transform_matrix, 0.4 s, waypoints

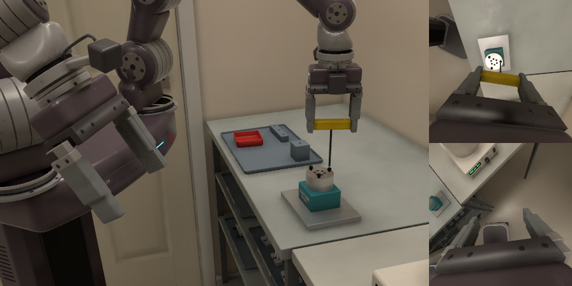R 322 -245 280, 47 11 -87, 8 -99 -8, 94. L 464 236 192, -1 0 -100, 95 32 -1, 75. Base. Camera 601 -594 503, -41 83 -38, 91 41 -7
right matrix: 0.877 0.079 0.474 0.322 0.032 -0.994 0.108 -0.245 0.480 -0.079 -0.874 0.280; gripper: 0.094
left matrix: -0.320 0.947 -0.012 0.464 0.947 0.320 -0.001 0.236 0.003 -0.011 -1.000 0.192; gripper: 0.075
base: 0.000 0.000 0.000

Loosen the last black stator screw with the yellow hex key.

right matrix: 0.877 0.080 0.475 0.322 0.032 -0.994 0.107 -0.245 0.480 -0.079 -0.874 0.280
left matrix: 0.562 0.827 -0.010 0.466 0.827 -0.562 -0.004 0.237 -0.009 -0.005 -1.000 0.191; gripper: 0.065
